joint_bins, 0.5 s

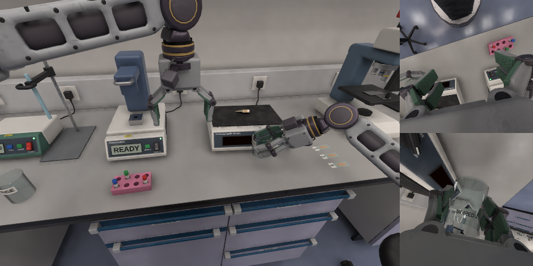R joints 16 63 -7 110 102 -68 -48, 572 -292 105, 37 71 -61, -91 41 -8, 65. L joints 116 19 -90 88 114 -98 72, 507 -27 267, 0 0 -100, 0 100 0, 112. Torso joints 255. Camera 113 -15 507, 80 -11 -59, -14 -99 0

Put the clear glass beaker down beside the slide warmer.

98 113 138 120 141 138 102 115 128 128 128 128 128 128 128 255 128
